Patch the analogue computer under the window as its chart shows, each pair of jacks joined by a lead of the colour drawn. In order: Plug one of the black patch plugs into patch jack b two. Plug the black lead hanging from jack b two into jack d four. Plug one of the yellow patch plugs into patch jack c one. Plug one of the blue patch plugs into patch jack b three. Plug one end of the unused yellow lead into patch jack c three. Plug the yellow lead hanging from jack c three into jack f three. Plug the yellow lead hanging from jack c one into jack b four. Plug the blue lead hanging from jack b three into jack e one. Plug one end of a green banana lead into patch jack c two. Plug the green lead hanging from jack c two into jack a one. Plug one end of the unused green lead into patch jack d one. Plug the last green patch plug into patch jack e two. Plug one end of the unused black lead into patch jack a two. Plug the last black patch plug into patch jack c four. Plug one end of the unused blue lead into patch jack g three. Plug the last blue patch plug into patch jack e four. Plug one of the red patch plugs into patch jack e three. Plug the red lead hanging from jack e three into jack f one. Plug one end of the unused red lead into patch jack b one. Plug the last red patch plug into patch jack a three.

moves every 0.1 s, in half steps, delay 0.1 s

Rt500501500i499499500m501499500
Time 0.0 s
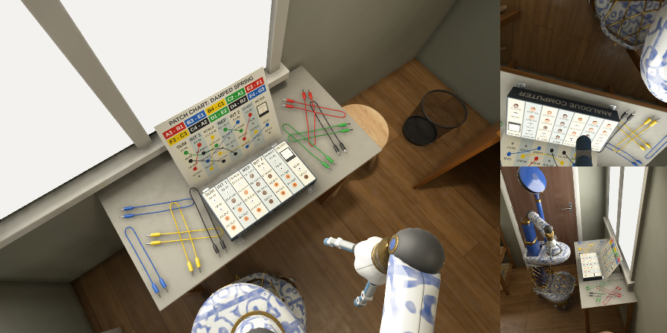C568 R566679264500600500408500461142t500418647i571541647m429541647e534618189

Rt500506500i492496501m508496501
Rt500524506i476486506m524486506
Rt500541506i472484505m528484505
Rt500542503i472484502m528484502
Rt500545494i472484498m528484498
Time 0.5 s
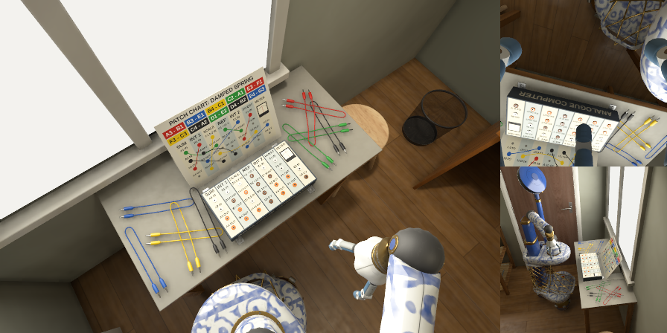C568 R566679264500600501408500461088t500451653i547527652m454527652e534618189

Rt500545483i473484495m527484495
Rt500542474
Rt500536466
Rt500527469
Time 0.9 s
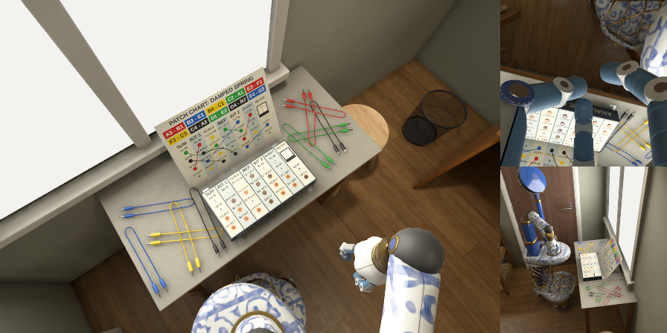C568 R566679264500600500408500461016t500507631i518510648m482510648e534618189

Ri498499499m502499499
Rt500506487
Rt500502494
hold
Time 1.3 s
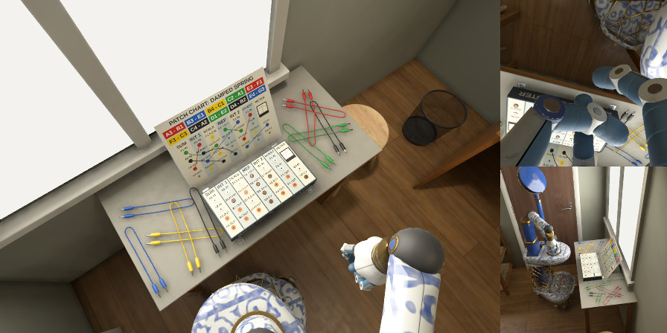C568 R566679264500600500408500461026t500528604i515509647m485509647e534618189

Rt500500498 B497501506
B488502520
B478503538
B471504551
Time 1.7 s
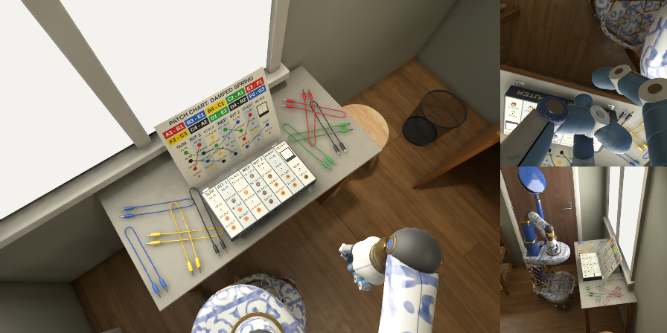C568 R564679263500600500410500457026t500528601i515509647m485509647e536618185

B468505555
B471505550
Rt500500501 B478503538
B489501519
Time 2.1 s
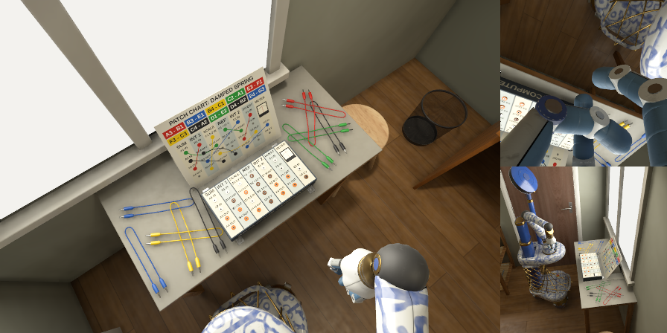C568 R557679257500600501417500444026t500528601i515509647m485509647e541618176

Rt500500501
hold
hold
hold
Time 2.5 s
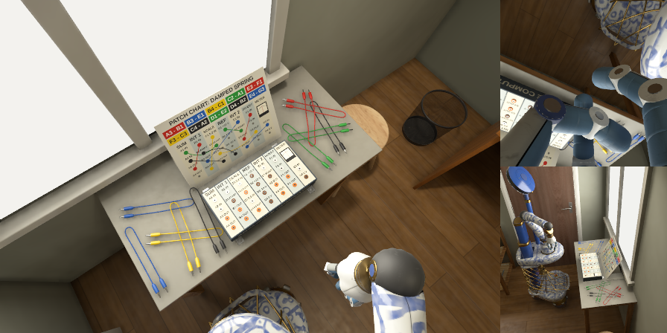C568 R557679257500600500418500442026t500528602i515509647m485509647e542618176

R491490504497506497500
R475484509495514494500
R447506519490524487500
R421534529486534482500
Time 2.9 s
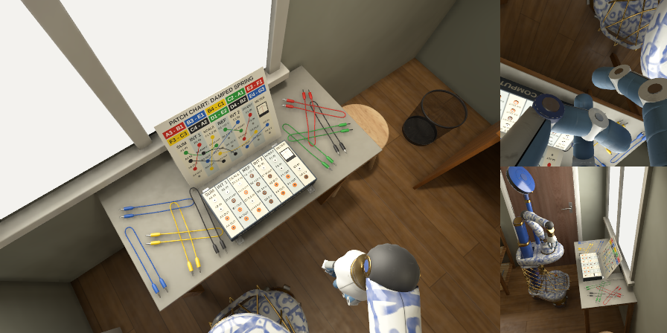C568 R553678258503600498414502449026t500528602i515509647m485509647e536615180

R401556538486542478500
R395564540486548473500
R391566540487548471500
R389568541488548468500
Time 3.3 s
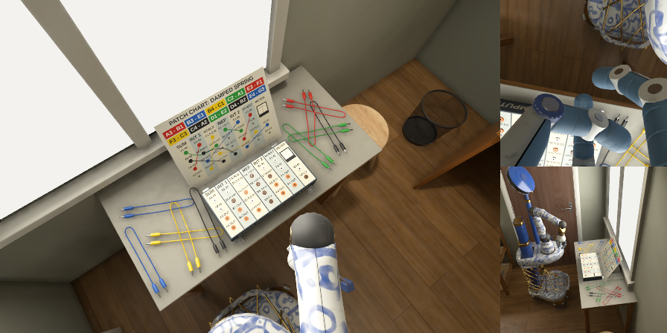C568 R532690265519597482403515478026t500528602i515509647m485509647e517610201

R391566540492546467500
R391568540495544465500
R389568541497544464500
R389566541499542463500e370572591
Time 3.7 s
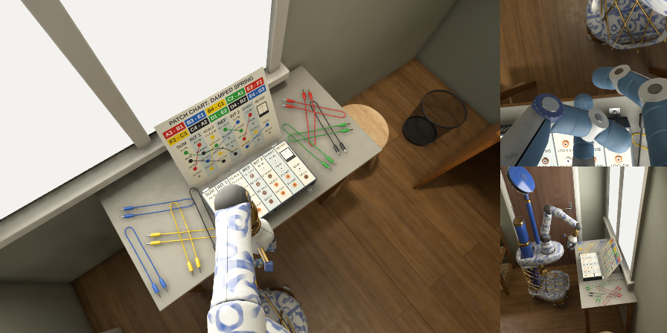C568 R511703272533589468407537506026t500528602i515509647m485509647e498614219

R389568541500540461500
R391568540501538458500
R393570539502536460500
R395570539503532463500
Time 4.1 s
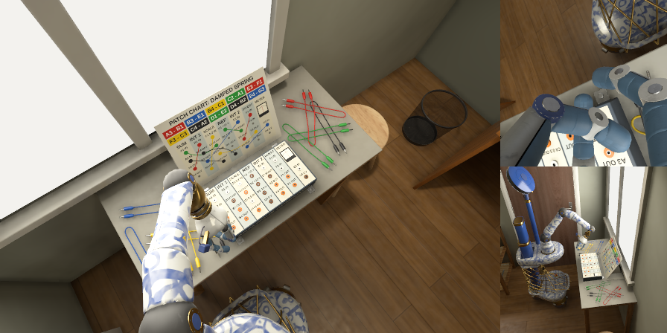C568 R487717281548575455430563532026t500528602i515509647m485509647e470633238

R415572530503522472500
R443572519503514481500
R477556504
R504536489502502499500
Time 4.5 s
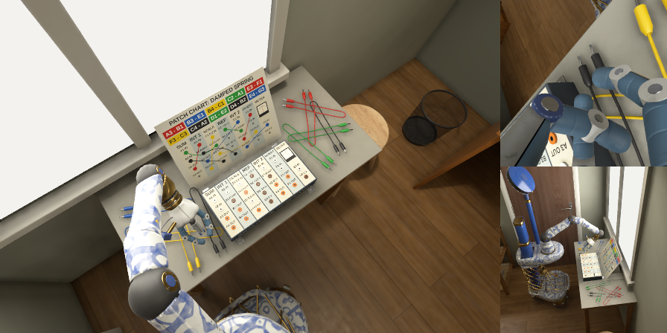C568 R469733287555564447453577544026t500528602i515509647m485509647e457659250

R508516490
hold
hold
hold
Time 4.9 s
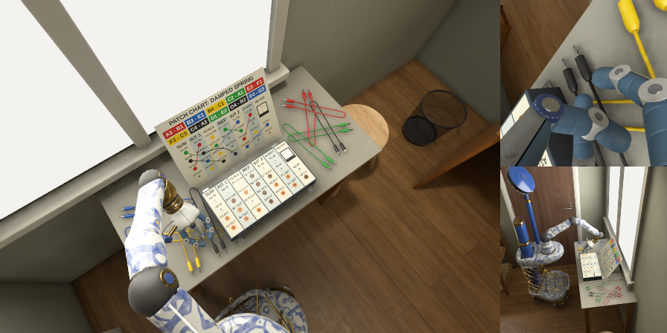C568 R469738285555564446454577545026t500528602i515509647m485509647e456661250

hold
hold
R511502491
R520504480500498500500
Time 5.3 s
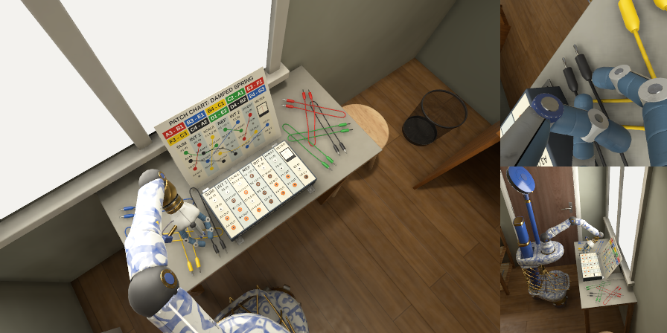C568 R470739284555564447454576545026t500528602i515509647m485509647e456660249

R524502476
R522506477500498500500e494484483
R517516484500498500500
R510526489500498500500
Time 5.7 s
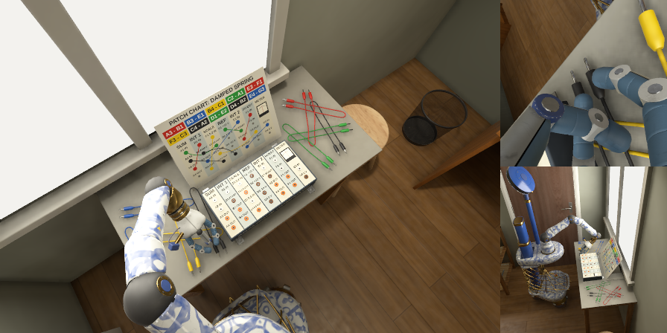C568 R475741280556565448453576544026t500528602i515509647m485509647e455656246

R505532496
R502528499
R502520499i500503501m499504501
Ri500510503m499511503
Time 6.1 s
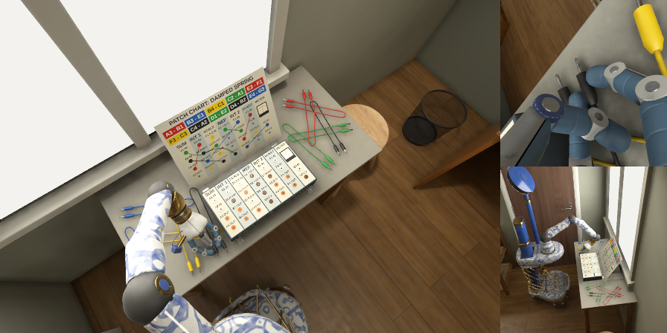C568 R475745280556565448453576544022t500528602i514501644m486501644e455658247

Ri501518505m498519505
Ri502526505m497527505
Ri505528506m494529506
Ri508530505m492530505
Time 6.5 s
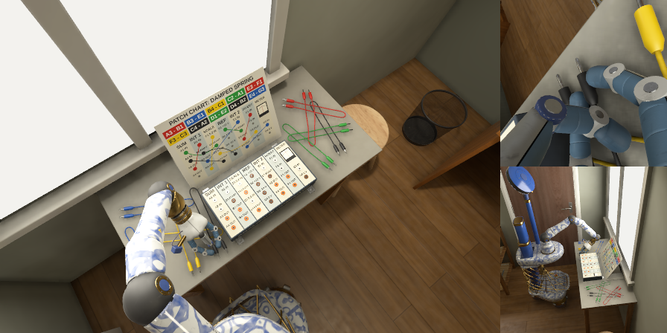C568 R475744279556564448453576544022t500528602i514505646m486505646e455658247

hold
Ri499502500m501502500
Ri478490486m521490486
Ri478491487m521491487
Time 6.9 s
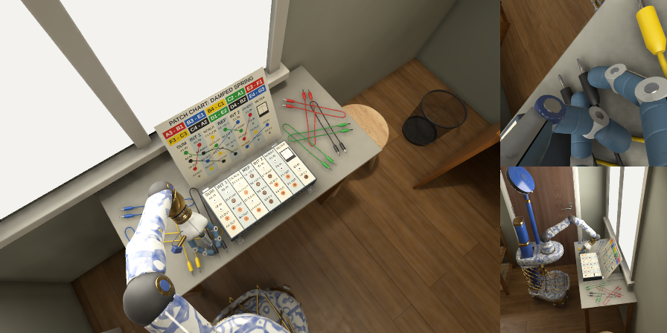C568 R475745279556565448453576544018t500528602i512501644m489501643e455659247

Ri482496490m517496491
hold
Rm517499492
Ri482498491m517498491
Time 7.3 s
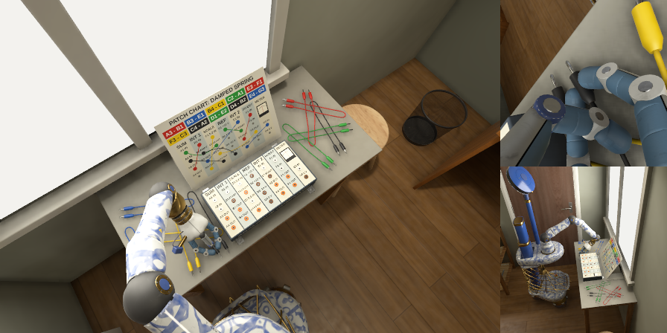C568 R475746279556565448453576544017t500528602i511497643m490497642e455659247

hold
hold
hold
R502482499
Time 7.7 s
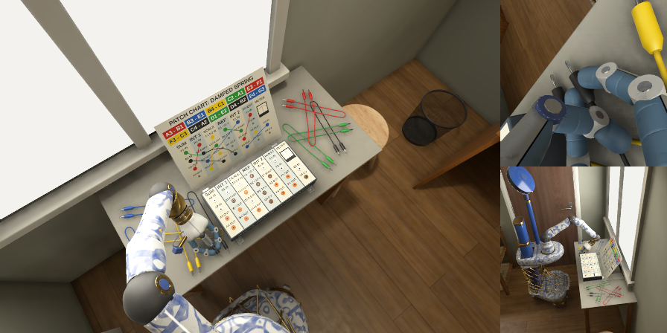C568 R476746279556565448453576544018t500528602i511497643m490497642e455659247

R502458499498498501500
R502430505503498512500
R507414515509496529500
R521414537516490554500
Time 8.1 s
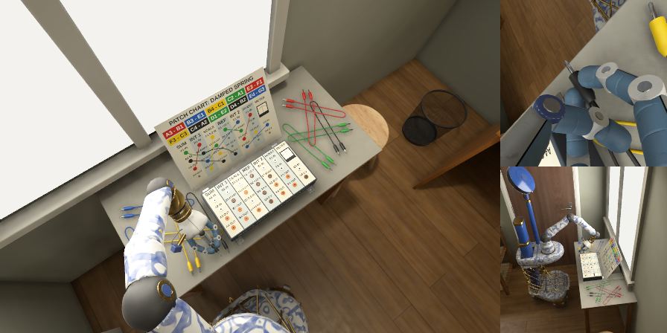C568 R476735280552570450447572545018t500528602i512497643m490497642e457652245

R533424558525486574500e606392472
R538434570531482585500e617404472
R540440574536480585500
R542444578541478582500
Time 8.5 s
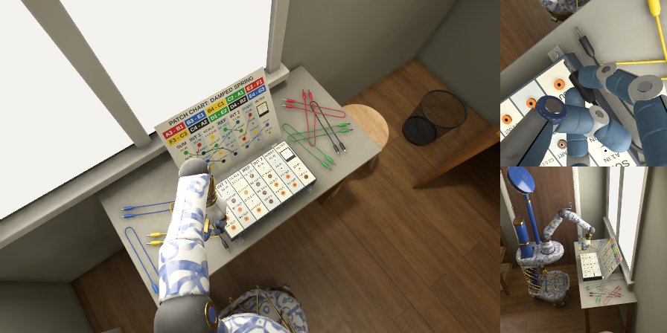C568 R482718296501597474411513544017t500528602i512497643m490497642e485625238

R542450578547478580500
R541460580551478578500
R541476580550482572500
R529524555539488553500
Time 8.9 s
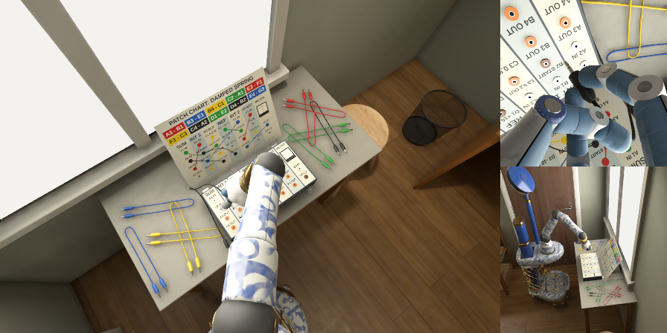C568 R490709314449586503417450523017t500528602i512497644m491496641e506622240

R514568527526494534500
R501572508512498517500e512528541
R498552501
R497528497501500502500
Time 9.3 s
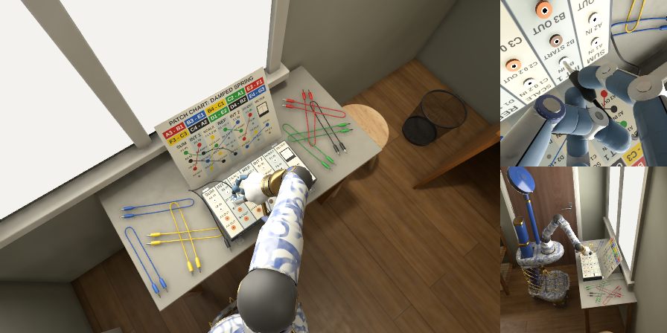C568 R491721318436576511425435513017t500528602i511497643m491496641e510627248

R499510498
hold
hold
hold
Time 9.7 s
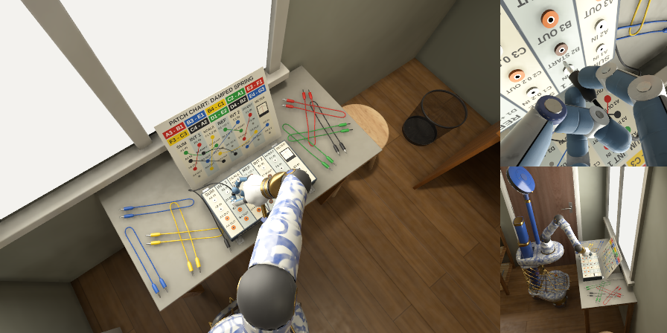C568 R491722318436576511425435513017t500528602i511497643m491496641e510627249

R500500500
hold
hold
hold
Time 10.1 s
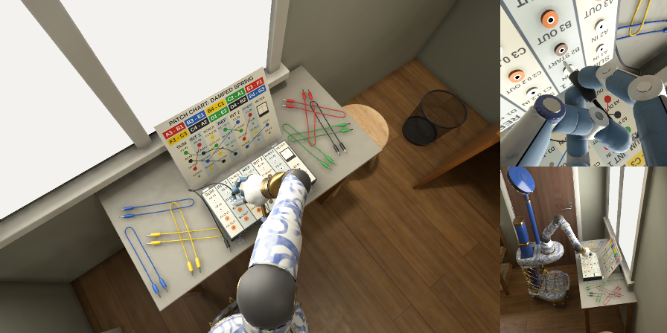C568 R491723318436576511425435513017t500528602i511497643m491496641e510627249

R499502498
R499504498
R497506497
R497506497
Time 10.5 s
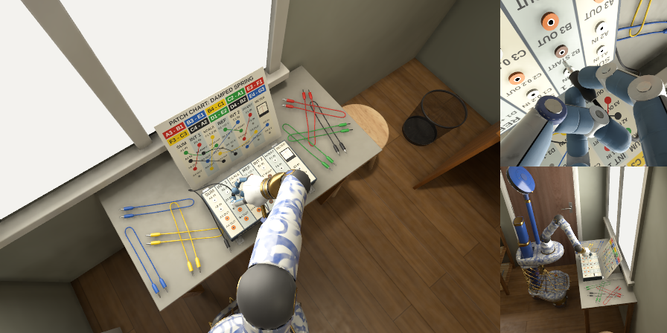C568 R491723318436576511425435513017t500528602i511497643m491496641e510627249

R498506496
R498506496
R498506496
R499506498
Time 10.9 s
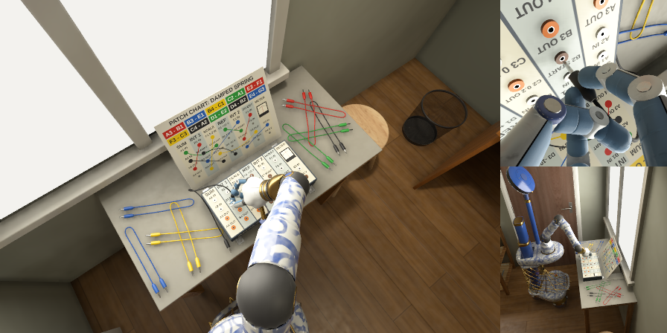C568 R490725317436576511425435513017t500528602i511497643m491496641e510628249

R500506500
R500506500
R501506497
R503506497
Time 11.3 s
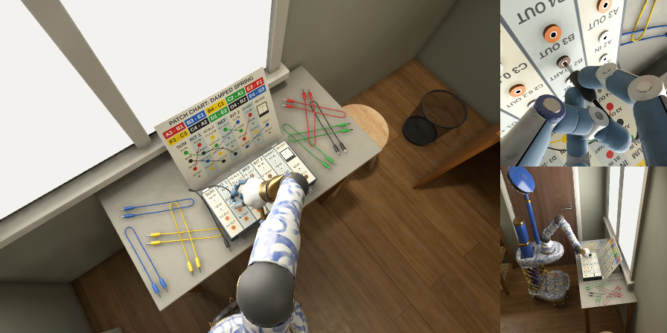C568 R490726317436576511425435513017t500528602i511497643m491496641e510628249

R503506497
R503510497
R502512499
R500512500
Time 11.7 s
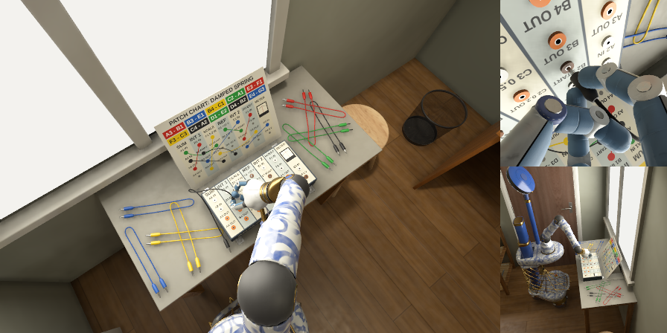C568 R491727316436576511425435513016t500528602i511498643m491498642e510628250

R500514500
R500510500
R500508500
hold
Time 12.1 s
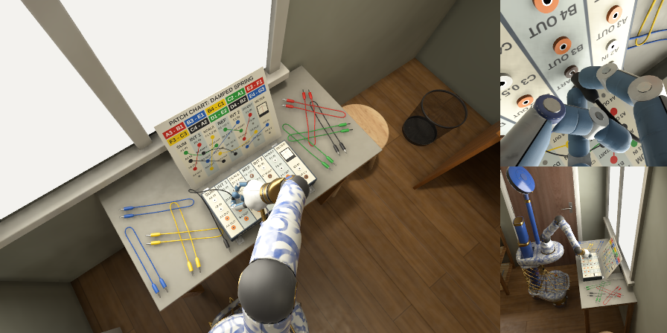C568 R491729316436576511425435513016t500528602i511498643m491498642e510629251

R500500500
hold
hold
hold
hold
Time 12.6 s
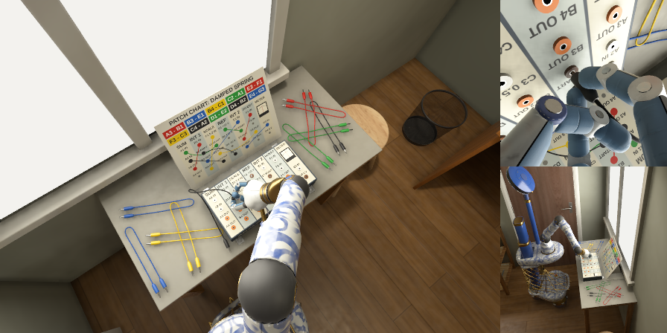C568 R491729316436576511425435513016t500528602i511498643m491498642e510629251

hold
R498500501i494500496m504500498
Ri511507498m487507500
Rm489507498
Ri511507498m489507498
R500500500i504505502m495506502
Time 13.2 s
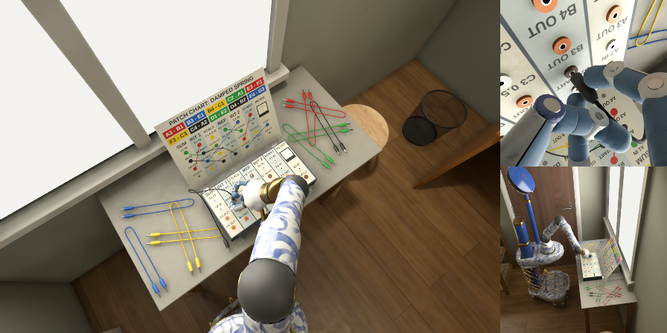C568 R491729316436576511425435513025t500528602i517502641m484502641e510629251

Ri497504504m502504505
Ri494502504m506501504
Ri494501503m505501504
Rm503500502
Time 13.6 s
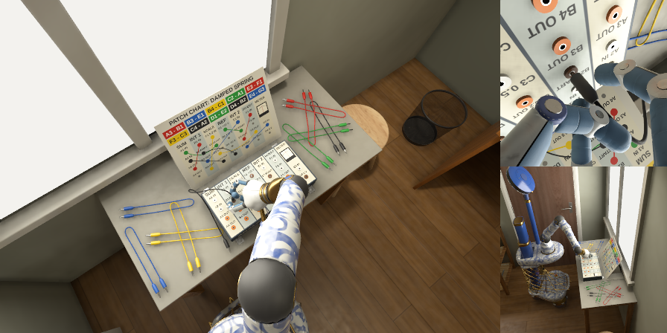C568 R491729316436576511425435513028t500528602i518508645m483508645e510629251

hold
Rm501500500
hold
R500498500
R502492499
R504484498
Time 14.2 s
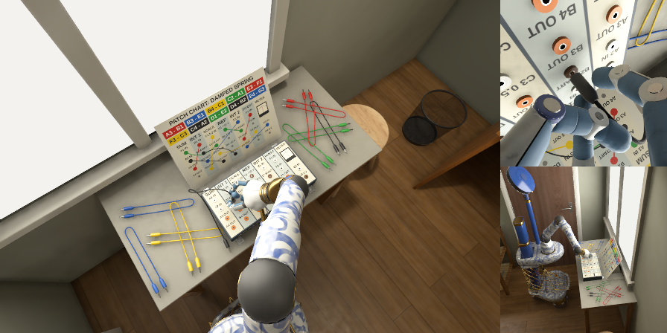C568 R491729316436576511425435513026t500528602i515508646m484508646e510629251

R505480496
R505480496
hold
R500496500
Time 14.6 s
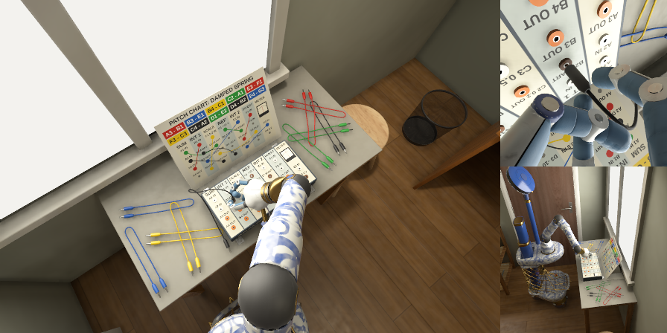C568 R492725316436576511425435513026t500528602i515508646m484508646e511627248

hold
hold
Ri490495499m509496500
Ri481490491m519490491
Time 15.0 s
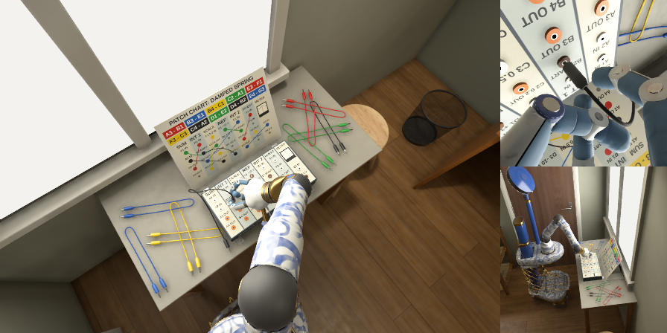C568 R492724316436576511425435513023t500528602i513507646m486508647e511627248

hold
Ri485492488m517490486
Ri479491483m523489482
Ri478491483m522491484
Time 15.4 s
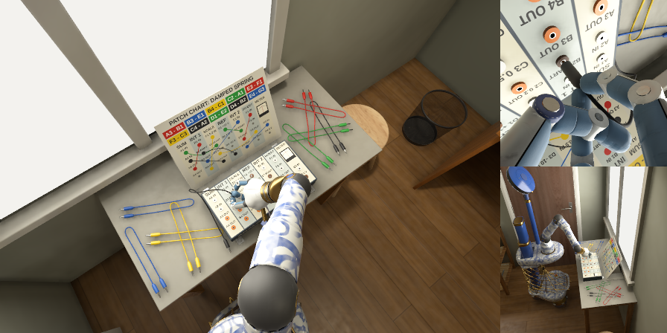C568 R491724316436576511425435513013t500528602i507501643m492502643e511627248

Ri479493485
hold
Rm521493486
hold
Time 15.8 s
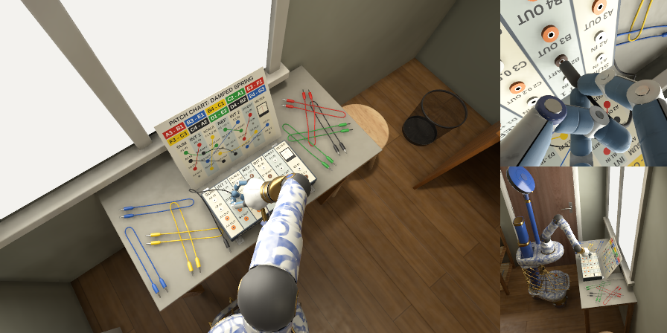C568 R491724316436576511425435513012t500528602i506500642m492501643e510627248

hold
R504510500
R504516500
R504522500499500498500
R502528499
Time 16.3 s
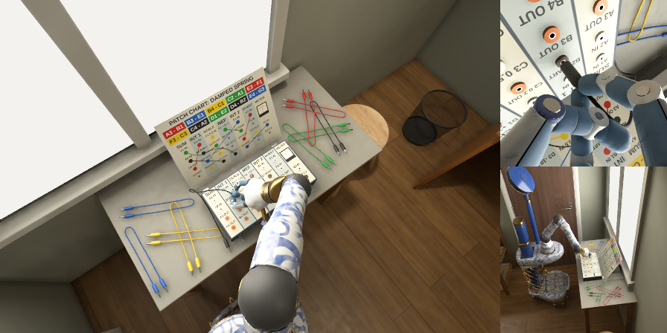C568 R491724316435576511426434513012t500528602i506501642m493502643e511627248

R502534499
R500536500
hold
R500526500
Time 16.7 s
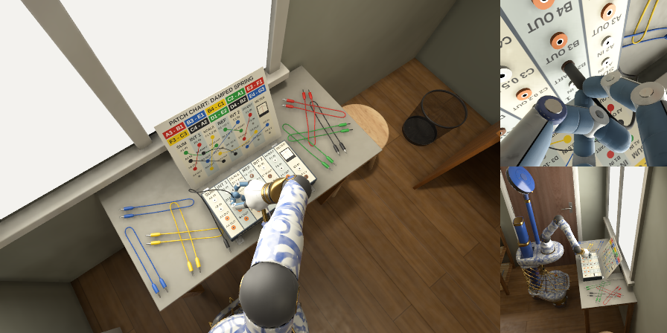C568 R492727316435575512426434513014t500528602i505506642m492506644e511628250

hold
hold
Ri483489488m518489487
Ri513507500m489506498
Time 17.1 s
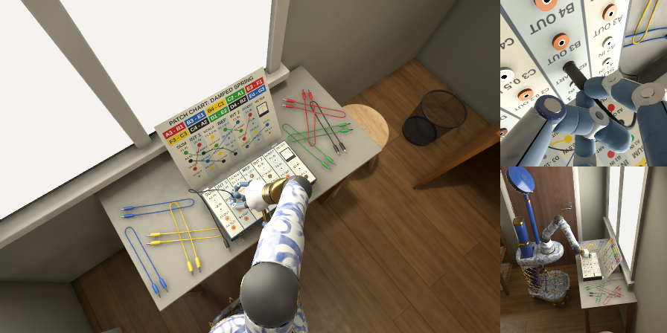C568 R492727316435575512426434513015t500528602i505507642m492507644e511628250

Ri511506498
Ri512504498m488505497
Ri512505500m489505499
Ri503500504m499499503
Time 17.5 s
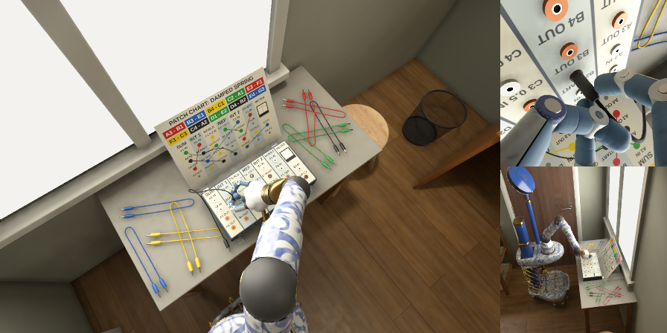C568 R492730316436576511425435513029t500528602i515512640m482512641e511629251

Ri497496504m506496504
Ri494494503m508494503
Ri496496503m505496503
Rm502498502
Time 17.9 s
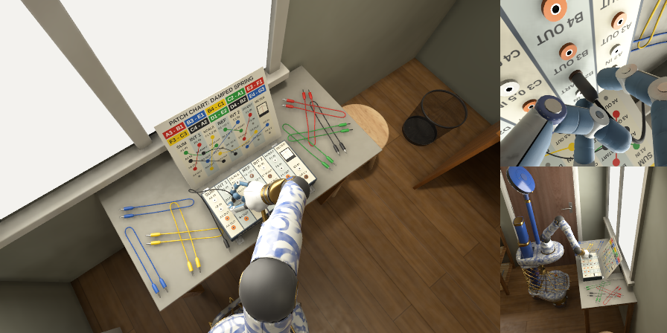C568 R492730316436576511425435513028t500528602i516510644m484510645e511629251

hold
hold
hold
R512486497
R524466496
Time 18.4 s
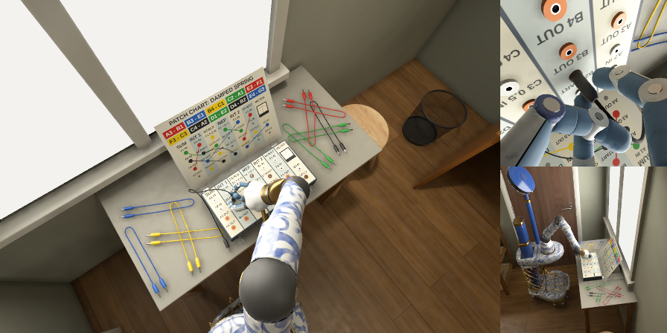C568 R492730316436576511425435513026t500528602i515509646m485509647e511629251

R532442494
R532418494
R524396494
R512382497
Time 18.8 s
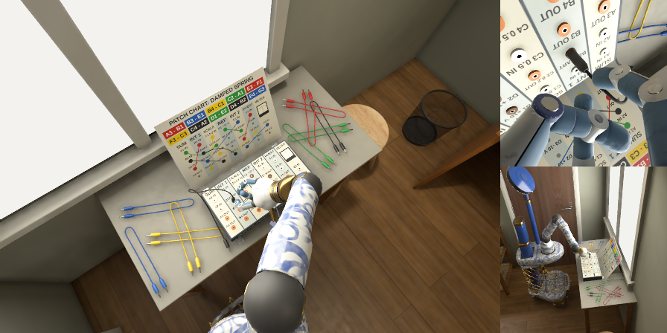C568 R499714314436576511425435513026t500528602i515509646m485509647e513623242

R504376500
R500376500
R498374501
R498374501
